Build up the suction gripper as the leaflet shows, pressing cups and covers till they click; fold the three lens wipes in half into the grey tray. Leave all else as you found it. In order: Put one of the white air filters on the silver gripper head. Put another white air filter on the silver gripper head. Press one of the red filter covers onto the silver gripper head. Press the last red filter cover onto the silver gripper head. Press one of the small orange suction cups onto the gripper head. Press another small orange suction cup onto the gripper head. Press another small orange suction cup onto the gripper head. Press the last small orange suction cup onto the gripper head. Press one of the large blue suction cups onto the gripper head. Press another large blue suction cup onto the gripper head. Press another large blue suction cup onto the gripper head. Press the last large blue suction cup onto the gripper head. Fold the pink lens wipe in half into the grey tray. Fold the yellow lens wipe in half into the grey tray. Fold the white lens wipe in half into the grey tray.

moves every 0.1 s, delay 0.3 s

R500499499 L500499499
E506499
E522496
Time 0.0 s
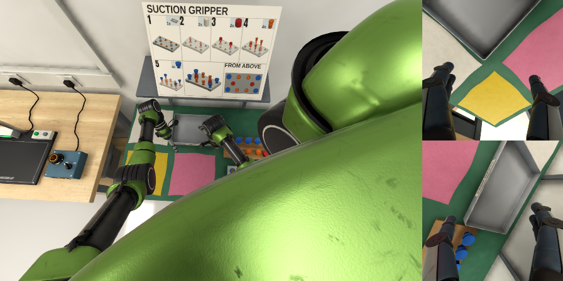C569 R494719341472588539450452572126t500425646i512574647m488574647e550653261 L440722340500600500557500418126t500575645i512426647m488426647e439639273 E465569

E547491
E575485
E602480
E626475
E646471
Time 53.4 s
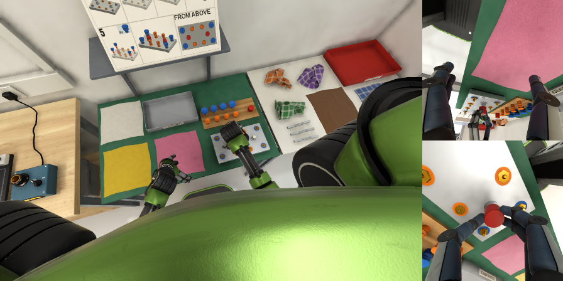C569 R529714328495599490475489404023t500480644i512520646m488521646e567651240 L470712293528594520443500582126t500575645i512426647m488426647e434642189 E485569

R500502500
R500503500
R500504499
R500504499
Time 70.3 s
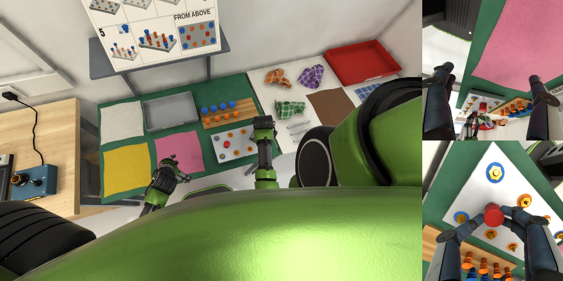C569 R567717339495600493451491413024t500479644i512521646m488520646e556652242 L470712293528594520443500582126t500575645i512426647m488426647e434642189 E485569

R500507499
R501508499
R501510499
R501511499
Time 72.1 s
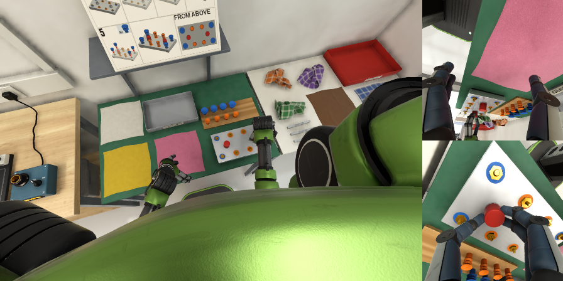C569 R567717339495600493451491413024t500480643i512521646m488520646e556652242 L470712293528594520443500582126t500575645i512426647m488426647e434642189 E485569

Rt500514494i500488496m500488496
Rt500501500i500499500m500499500
Rt500499500i500501500m500501500
Rt500498500i500503500m500503500
Rt500497500i500504500m500503500
Rt500497500i500504500m500504500
hold
Rt500497501i500502500m500504500
Rt500497501i500502500
Rt500497501
hold
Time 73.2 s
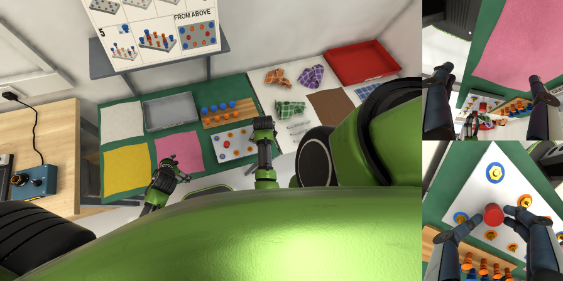C569 R567717338495600493451491413036t500474644i512527646m488527646e556652241 L470712293528594520443500582126t500575645i512426647m488426647e434642189 E485569

Rt500498500m500501500
hold
Rt500499500
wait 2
R500496500t500501500i500499500m500498500
R500491500t500505499i500496499m500496499
R498484503t500502500i500499500m500498500
R496480506500499500500t500499500m500501500
R491480514500498500500t500498501
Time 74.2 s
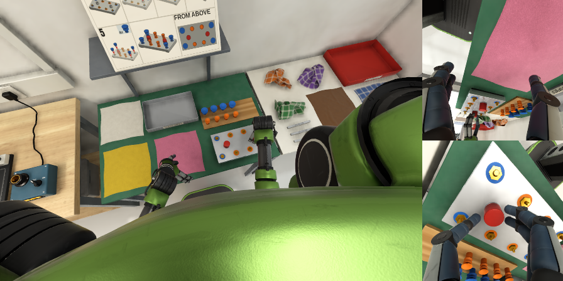C569 R567717338495600493451491413040t500471645i512528646m488528646e556652241 L470712293528594520443500582126t500575645i512426647m488426647e434642189 E485569

R487483522500497500500
R483488528500496500500
R482493530500495500500
R481496531500494500500
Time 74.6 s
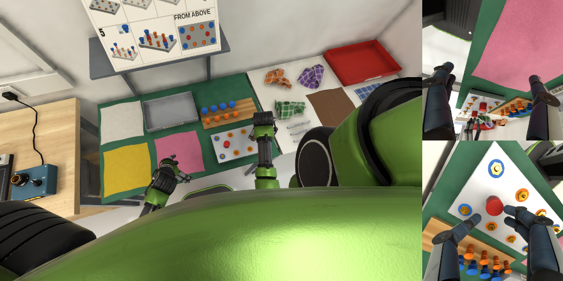C569 R565711341496600493452492413039t500471645i512527646m488528646e556652243 L470712293528594520443500582126t500575645i512426647m488426647e434642189 E485569

R481499531500494500500i500501500
R481499531501494500500
R481499531501494500500
R481499531500494500500
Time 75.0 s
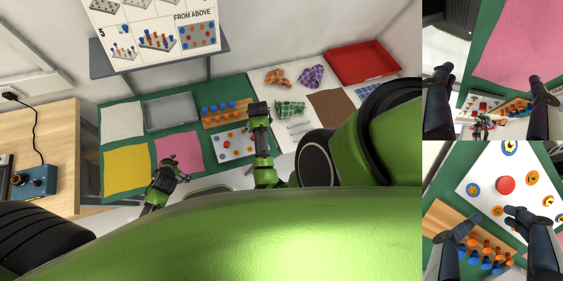C568 R553711356496600492458492410039t500471645i512527646m488528646e551656257 L464714297528594520442500582126t500575645i512426647m488426647e428644193 E485569

R481500531500494500500
R481501531500495500500
R481503530501495500500
R482507528501496500500
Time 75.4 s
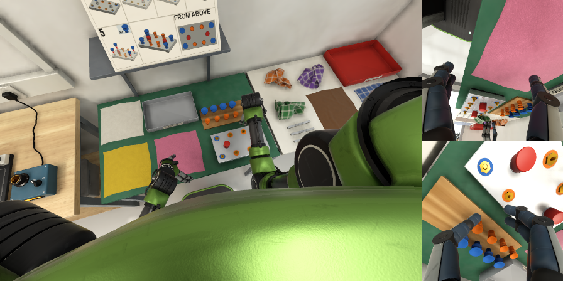C568 R547711366497600492464492407040t500471645i512528646m488528646e551656267 L464714297528594520442500582126t500575645i512426647m488426647e428644193 E485569

R484510524
R489510518
R493509511
R496506506
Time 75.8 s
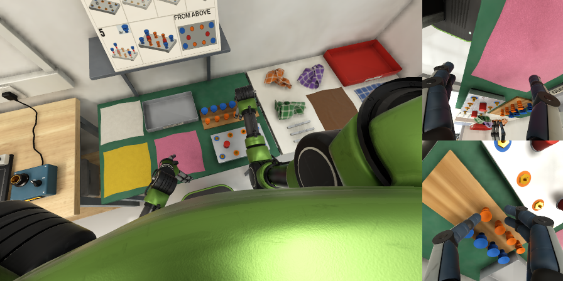C568 R540712376498600492469492405040t500471645i512528646m488528646e549655277 L464714297528594520442500582126t500575645i512426647m488426647e428644192 E485569

hold
R500500500
hold
hold
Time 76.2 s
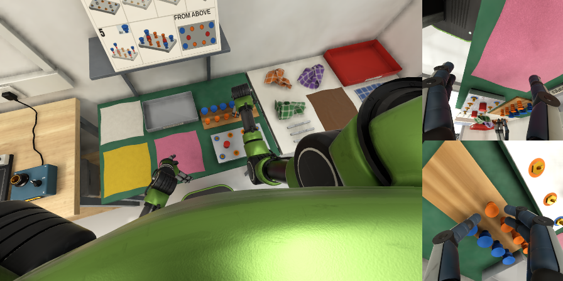C568 R538715380498600492469492405040t500471645i512528646m488528646e548654283 L464714297528594520442500582126t500575645i512426647m488426647e428644192 E485569

hold
R500502500
R499505500
R499508500
R499511499
R500513499
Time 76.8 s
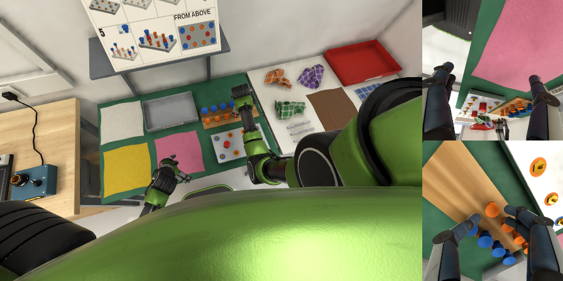C568 R538716381498600493469492405040t500471645i512528646m488528646e548654283 L464714297528594520442500582126t500575645i512426647m488426647e428644192 E485569

R500513499
R500513499
R500513499
R500512499500499500500
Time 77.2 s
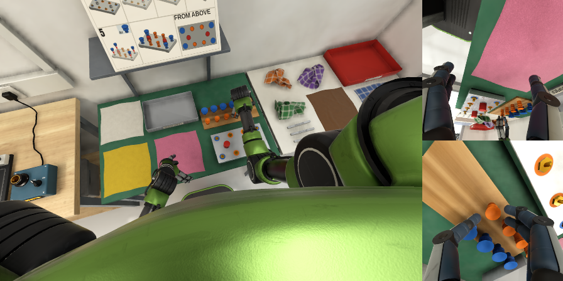C568 R537720381498600493470492405040t500471645i512528646m488528646e548654284 L464714297528594520442500582126t500575645i512426647m488426647e428644192 E485569

R500509499
R501505499
R501502499
hold
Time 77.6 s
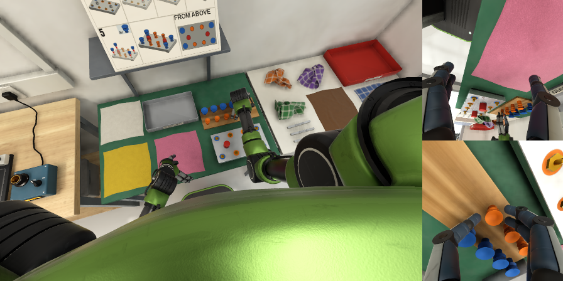C568 R537724381498600492470492405040t500471645i512528646m488528646e547653284 L464714297528594520442500582126t500575645i512426647m488426647e428644192 E485569

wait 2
Rt500505500i500496500m500496500
hold
Rt500505500i500496500m500496500
Rt500505500i500496500m500496500
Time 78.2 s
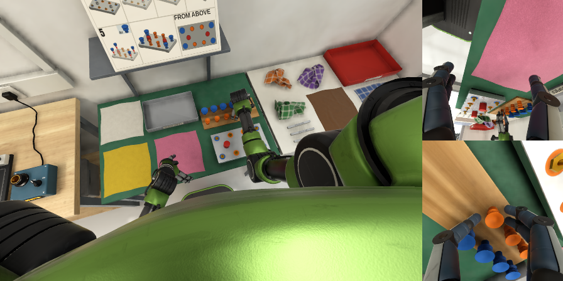C568 R538725381498600492470492405040t500471645i512528646m488528646e547653284 L464714297528594520442500582126t500575645i512426647m488426647e428644192 E485569

Rt500505500i500496500m500496500
Rt500505500i500496500m500496500
Rt500505500i500496500m500496500
Rt500505500i500496500m500496500
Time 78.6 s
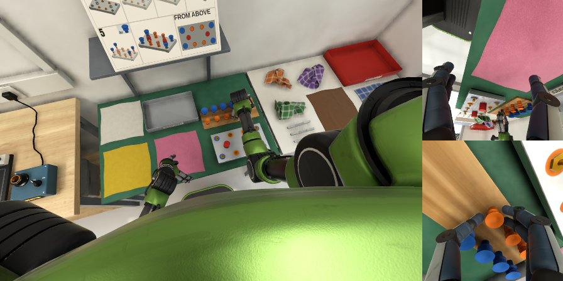C568 R538725381498600492470492405031t500476645i512524646m488524646e547653284 L464714297528594520442500582126t500575645i512426647m488426647e428644192 E485569

Rt500501500i500501500m500496500
Ri500500501m500501500
Rt500512495i500491497m500492497
Rt500523489i500482494m500484494
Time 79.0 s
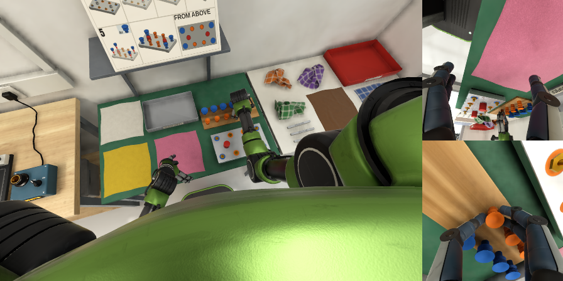C568 R538725381498600492470492405021t500482646i512520646m488520646e548653284 L464714297528594520442500582126t500575645i512426647m488426647e428644192 E485569

Ri500483493m500483494
Ri500482493
Rt500519491i500482493m500484494
Rt500519491i500482493m500484494
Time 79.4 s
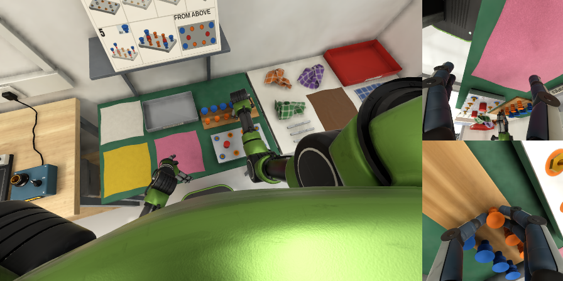C568 R538725381498600492470492405017t500484645i512519647m488518646e548653284 L464714297528594520442500582126t500575645i512426647m488426647e428644192 E485569

hold
Rt500519491i500482493m500484493
hold
Rt500520490m500484493
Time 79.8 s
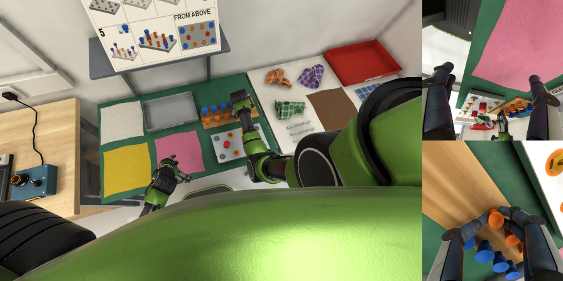C568 R538725381498600492470492405012t500487643i512517646m488516645e547653284 L464714297528594520442500582126t500575645i512426647m488426647e428644192 E485569

R500499499i500481492m500483493
R500496499t500521489
R500492499m500482492
R500484499i500480492
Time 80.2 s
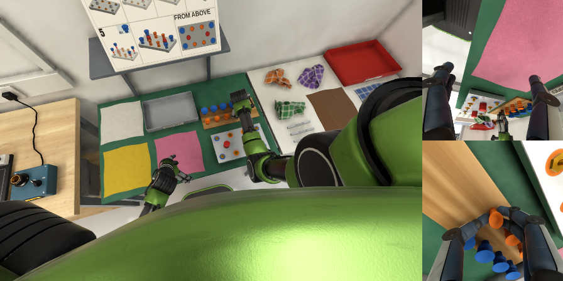C568 R538725381498600492470492405010t500488643i512516646m488515645e547653284 L464714297528594520442500582126t500575645i512426647m488426647e428644192 E485569

R500477499t500522488i500480491m500481491
R501472497t500523488i500479490
R502470495i500478490m500480491
R504473489499501500500
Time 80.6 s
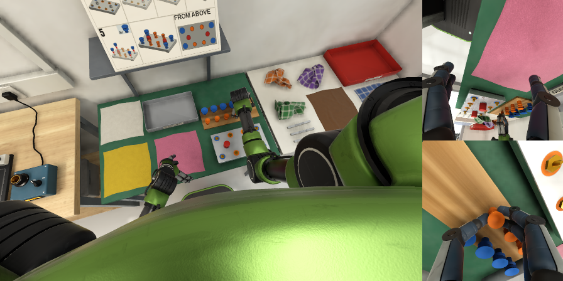C568 R538723381498600493470492405011t500488643i512517646m488515645e548654284 L464714297528594520442500582126t500575645i512426647m488426647e428644192 E485569

R507477482
R509484476498503500500
R511489472498504500500
R511494470497505500500t500524487i500475489m500479490
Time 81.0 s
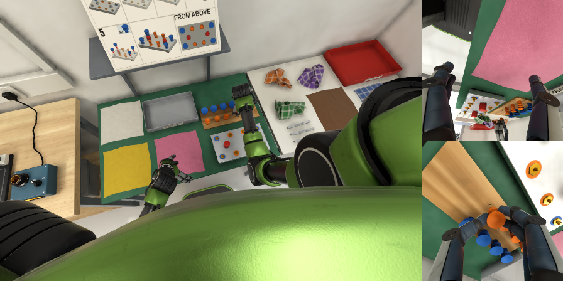C568 R538713379498600492470492405013t500487644i512518646m488516645e548654282 L464714297528594520442500582126t500575645i512426647m488426647e428644192 E485569

R512497469497506500500
R512499469496506501500
R512500469496506501500
R511502469497505500500
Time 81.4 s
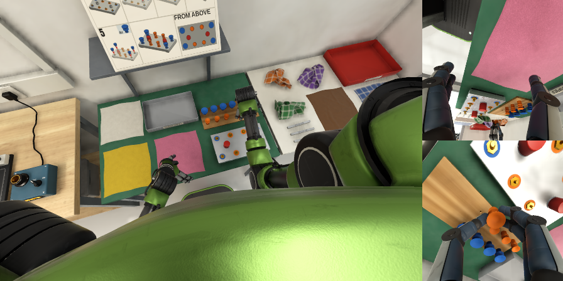C568 R542709370497599490466490407014t500486644i512519646m488516645e549655275 L464714297528594520442500582126t500575645i512426647m488426647e428644192 E485569

R511504470
R510510474499502500500
R508515480499501500500
R505516487
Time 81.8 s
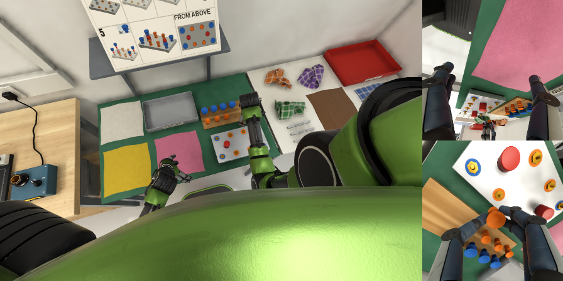C568 R545710360496599487460486409014t500486644i512519646m488516646e551656267 L464714297528594520442500582126t500575645i512426647m488426647e428644193 E485569

R502513494
hold
hold
R500501500
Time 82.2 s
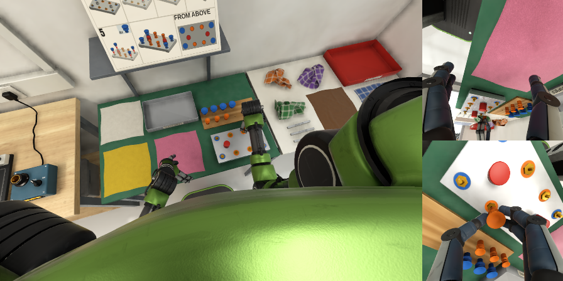C569 R554712349496599486458485410014t500486644i512519646m488516646e557653256 L470712293528594520443500582126t500575645i512426647m488426647e434642189 E485569

hold
hold
hold
R499500500501500498500
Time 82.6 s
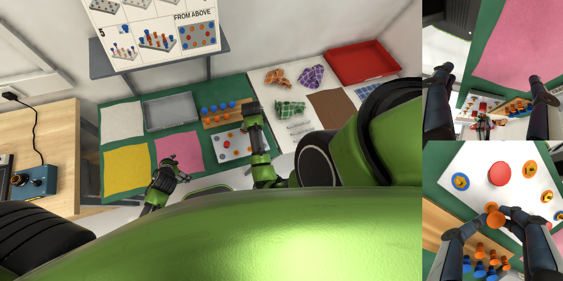C568 R548716353496599486459485410014t500486644i512519646m488516646e551656260 L464714297528594520442500582126t500575645i512426647m488426647e428644193 E485569

R498501501502500496500
hold
hold
R500501499
hold
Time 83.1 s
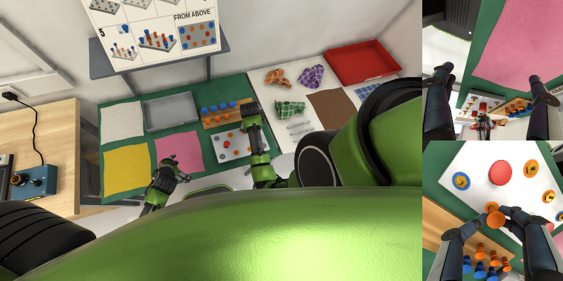C568 R548716354499599487458488410014t500486644i512519646m488516646e551656260 L463714297528594520442500582126t500575645i512426647m488426647e428644193 E485569

R500502499
R500503499
R500503499
R500503500
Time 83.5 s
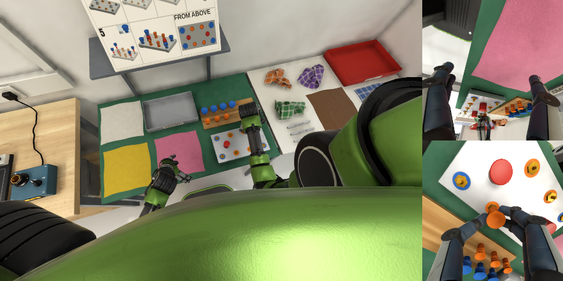C568 R547716354499599487458488410014t500486644i512519646m488516646e551656260 L464714297528594520442500582126t500575645i512426647m488426647e428644193 E485569

R501503500
hold
R501501499
R500500499
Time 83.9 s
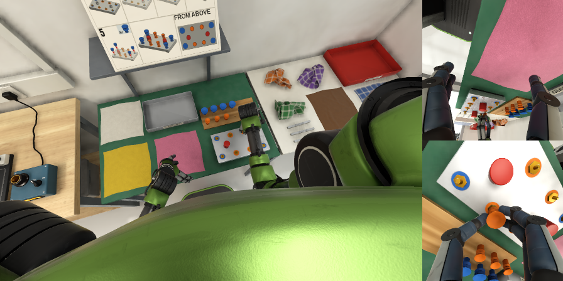C568 R547718354499599487458488410014t500486644i512519646m488516646e551656260 L464714297528594520442500582126t500575645i512426647m488426647e428644193 E485569

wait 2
R500500499
R500501499
R500502499
R500503500
R500503500
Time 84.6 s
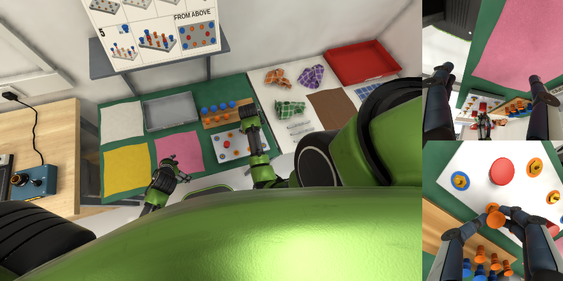C568 R547718354499599487458488410014t500486644i512519646m488516646e551656260 L464714297528594520442500582126t500575645i512426647m488426647e428644193 E485569

R500503500
R500503499
R500504499t500524488i500474488m500478489
R500505499
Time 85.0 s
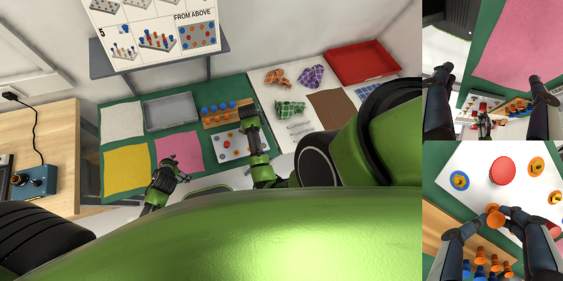C568 R547719354499599487458488410014t500486644i512519646m488516646e551656260 L464714297528594520442500582126t500575645i512426647m488426647e428644193 E485569

R501506499
hold
R500507499
hold
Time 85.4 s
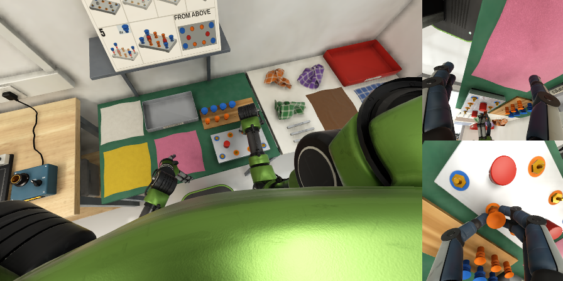C569 R554717350500599488458489410014t500486644i512519646m488516645e557653256 L470712294528594520443500582126t500575645i512426647m488426647e434642189 E485569

hold
hold
hold
R500506499
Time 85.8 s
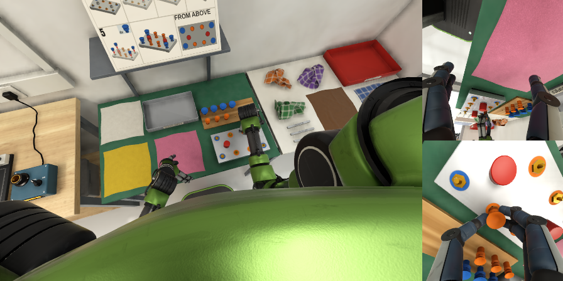C569 R554718350500599488458489410014t500486644i512519646m488516645e557653256 L470712294528594520443500582126t500575645i512426647m488426647e434642189 E485569

R500507499
R500508499
R500509499
Rt500527485i500477491m500479492
R500510499
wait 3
R500508498
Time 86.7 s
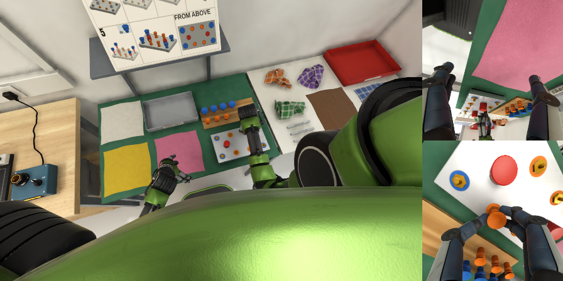C569 R554718351500599488458489410014t500487643i512520646m488517645e557653257 L470712294528594520443500582126t500575645i512426647m488426647e434642190 E485569

R500506498
R500504498
R500503498
R500501498
R500499498
R500498498
R500497498
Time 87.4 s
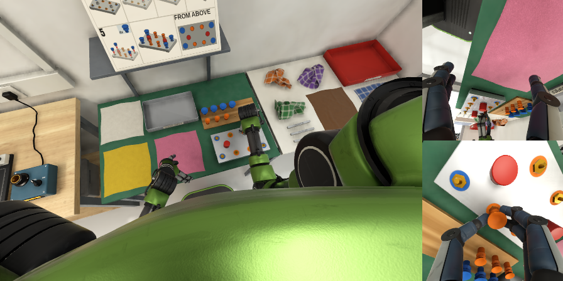C569 R554718350499599488458489410014t500488643i512520646m488517646e557653256 L470712294528594520443500582126t500575645i512426647m488426647e434642189 E485569

hold
hold
hold
Rt500514494i500487496m500489496
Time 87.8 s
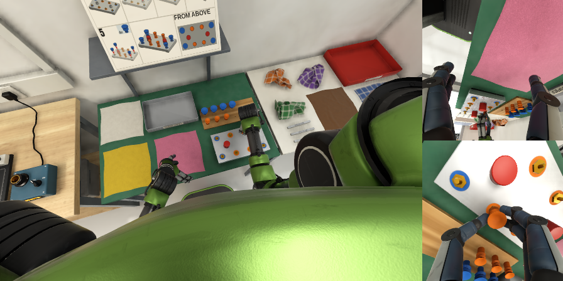C568 R548720354499599487458488410014t500487643i512520646m488517646e551656260 L463714297528594520442500582126t500575645i512426647m488426647e428644192 E485569

Rt500501500i500499500m500499500
Rt500499500i500501500m500501500
Rt500498500i500503500m500503500
Rt500497499i500504499m500504499
R500499499t500491500i500508500m500508500
Rt500488501i500506500m500508500
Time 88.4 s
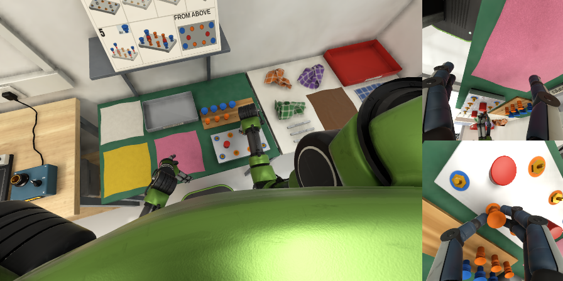C568 R548719354499599487458488410019t500484644i512522647m488519647e551656259 L464714297528594520442500582126t500575645i512426647m488426647e428644192 E485569

Ri500503500
hold
Rt500498501m500501500
hold
